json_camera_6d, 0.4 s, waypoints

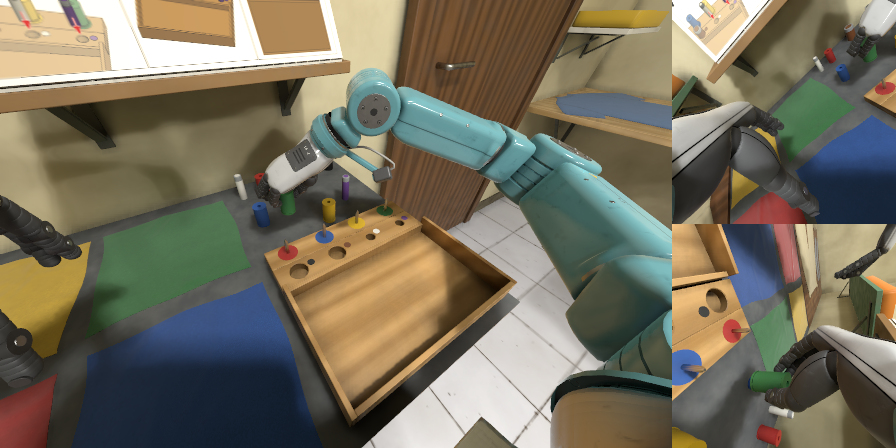R -96 -51 435, -32 29 90, -83 37 -41, 23, tips 15 25 125, 21 62 126, 4 62 125. L -239 60 188, 0 74 67, 53 57 -63, 96, tips 15 12 123, 21 -106 124, 4 -106 125. Base. Head -32 42. Camera 358, 0 -74 -67
{"right": {"position": [-0.096, -0.051, 0.435], "rotation": [0.456, 0.881, -0.123, -0.831, 0.372, -0.413], "gripper": 0.023, "thumb": [0.015, 0.025, 0.125], "index": [0.021, 0.062, 0.126], "middle": [0.004, 0.062, 0.125]}, "left": {"position": [-0.239, 0.060, 0.188], "rotation": [0.848, -0.356, 0.392, 0.530, 0.569, -0.629], "gripper": 0.096, "thumb": [0.015, 0.012, 0.123], "index": [0.021, -0.106, 0.124], "middle": [0.004, -0.106, 0.125]}, "base": [0.000, 0.000, 0.000], "head": [-0.558, 0.734]}

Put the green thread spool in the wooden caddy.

{"right": {"position": [0.053, -0.088, 0.453], "rotation": [0.490, 0.863, -0.120, -0.803, 0.394, -0.447], "gripper": 0.008, "thumb": [0.016, 0.040, 0.121], "index": [0.020, 0.052, 0.123], "middle": [0.004, 0.059, 0.124]}, "left": {"position": [-0.238, 0.060, 0.188], "rotation": [0.848, -0.355, 0.393, 0.530, 0.569, -0.629], "gripper": 0.096, "thumb": [0.015, 0.012, 0.123], "index": [0.021, -0.106, 0.124], "middle": [0.004, -0.106, 0.125]}, "base": [0.000, 0.000, 0.000], "head": [-0.561, 0.733]}
